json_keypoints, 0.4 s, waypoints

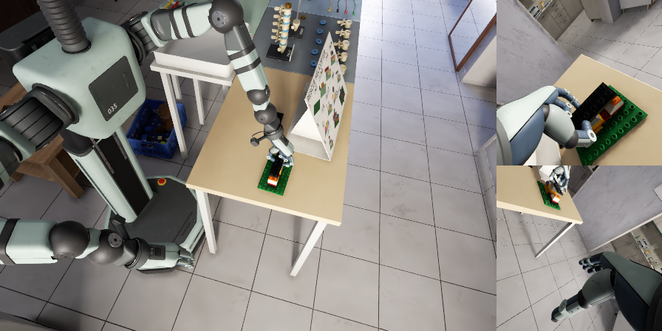R 452 -291 152, 0 0 -100, 82 57 0, 81, tips 13 -10 103, 18 89 104, 3 90 105, -11 90 102. L 572 171 71, -11 -15 -98, -99 -10 13, 16, tips 15 -19 90, 16 -58 92, 5 -38 53, -8 -36 47. Base. Camera 709 -426 908, -22 53 -82, 91 42 3
{"right": {"points": [451.9, -291.0, 271.8, 410.6, -320.3, 151.9, 493.1, -262.7, 151.7], "thumb": [12.5, -10.4, 103.3], "index": [17.8, 89.0, 104.3], "middle": [3.3, 89.6, 105.3], "ring": [-10.5, 89.9, 102.2]}, "left": {"points": [585.6, 189.0, 188.9, 553.9, 169.7, 73.3, 589.8, 173.2, 68.7], "thumb": [14.8, -19.1, 90.4], "index": [15.7, -58.5, 91.8], "middle": [5.1, -37.5, 52.7], "ring": [-8.4, -36.4, 46.8]}, "base": [0.0, 0.0, 0.000]}

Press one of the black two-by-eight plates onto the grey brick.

{"right": {"points": [452.8, -291.1, 271.5, 411.4, -320.3, 151.7, 493.9, -262.8, 151.3]}, "left": {"points": [585.4, 188.3, 178.0, 560.9, 169.8, 61.5, 581.4, 171.8, 58.7], "thumb": [15.3, -32.6, 85.0], "index": [16.4, -43.5, 84.7], "middle": [5.1, -37.6, 52.6], "ring": [-8.3, -36.5, 46.8]}}
